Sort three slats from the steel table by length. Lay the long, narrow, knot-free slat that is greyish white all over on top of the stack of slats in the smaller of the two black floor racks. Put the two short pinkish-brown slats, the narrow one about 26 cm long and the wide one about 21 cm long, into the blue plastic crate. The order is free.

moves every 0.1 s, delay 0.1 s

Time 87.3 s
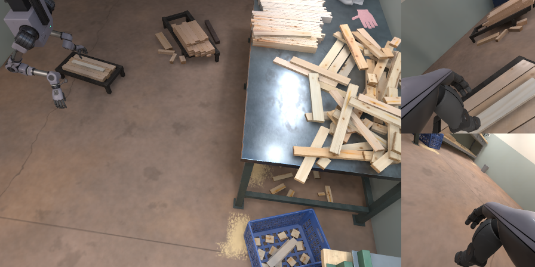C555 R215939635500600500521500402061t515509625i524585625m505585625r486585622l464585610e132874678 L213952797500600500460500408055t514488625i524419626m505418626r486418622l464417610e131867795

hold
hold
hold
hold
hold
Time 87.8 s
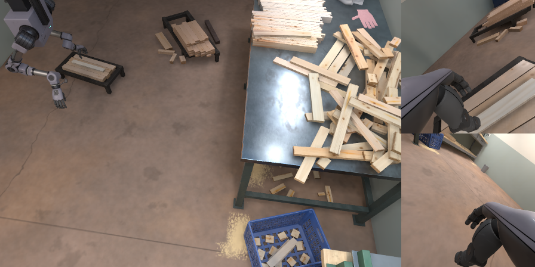C555 R215938635500600500521500402061t515509625i524585625m505585625r486585622l464585610e132874678 L213952797500600500460500408055t514488625i524419626m505418626r486418622l464417610e131867795

hold
hold
hold
hold
hold
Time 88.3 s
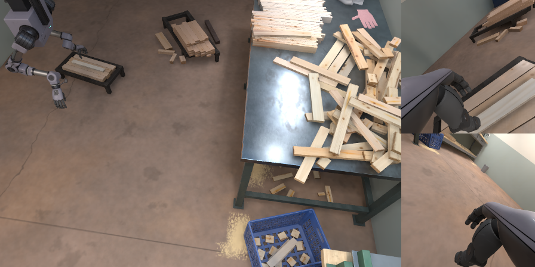C555 R215939635500600500521500402061t515509625i524585625m505585625r486585622l464585610e132874678 L213952797500600500460500408055t514488625i524419626m505418626r486418622l464417610e131867795

done
